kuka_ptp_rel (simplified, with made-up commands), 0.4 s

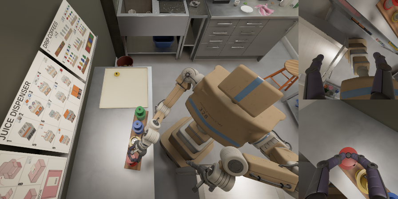R joints 47 -2 -21 88 -15 -94 127, 600 -148 205, 64 -2 -76, -2 -100 1, 11, tips 0 -14 146, 0 14 147. L joints 144 7 -118 86 -76 53 -108, 383 144 358, 0 0 -100, 0 -100 0, 126, tips 0 75 146, 0 -74 147. Torso joints 507. Base. Camera 567 -12 1134, -29 -36 -89, -79 62 0

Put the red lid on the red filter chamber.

R: PTP_REL {A1 -0.09, A2 -0.32, A3 0.41, A4 -0.10, A5 -0.04, A6 0.09, A7 -0.35}
R: GRIP(0.0)
